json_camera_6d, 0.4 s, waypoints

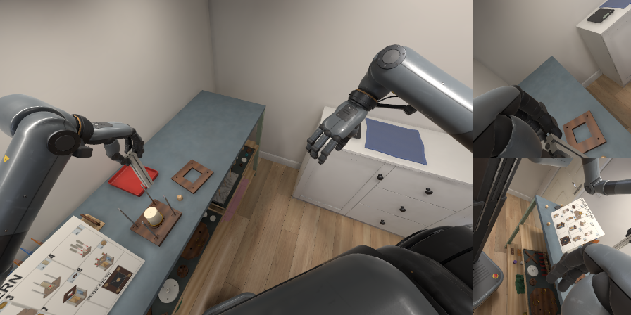R 263 -16 538, 0 66 75, -86 38 -33, 64, tips 17 6 124, 27 87 125, 6 87 125, -16 87 121. L -289 -2 525, -1 65 76, -44 68 -59, 17, tips 17 -30 123, 25 -63 124, 6 -62 124, -14 -58 121. Base. Camera 803, 0 -65 -76
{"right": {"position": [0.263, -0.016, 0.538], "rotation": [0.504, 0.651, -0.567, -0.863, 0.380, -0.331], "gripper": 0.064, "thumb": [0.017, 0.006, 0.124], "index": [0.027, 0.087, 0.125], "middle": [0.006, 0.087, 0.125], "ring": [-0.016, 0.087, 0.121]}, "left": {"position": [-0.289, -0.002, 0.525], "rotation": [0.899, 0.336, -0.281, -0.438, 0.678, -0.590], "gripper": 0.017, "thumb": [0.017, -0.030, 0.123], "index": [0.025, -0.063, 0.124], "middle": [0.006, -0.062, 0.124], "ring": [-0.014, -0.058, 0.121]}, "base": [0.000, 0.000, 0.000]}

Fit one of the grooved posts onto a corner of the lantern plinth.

{"right": {"position": [0.263, -0.016, 0.538], "rotation": [0.504, 0.651, -0.567, -0.864, 0.380, -0.332], "gripper": 0.064, "thumb": [0.017, 0.006, 0.124], "index": [0.027, 0.086, 0.125], "middle": [0.006, 0.086, 0.125], "ring": [-0.016, 0.086, 0.121]}, "left": {"position": [-0.267, 0.035, 0.574], "rotation": [0.899, 0.335, -0.281, -0.437, 0.682, -0.587], "gripper": 0.002, "thumb": [0.019, -0.045, 0.119], "index": [0.024, -0.054, 0.121], "middle": [0.006, -0.056, 0.122], "ring": [-0.014, -0.059, 0.121]}, "base": [0.000, 0.000, 0.000]}
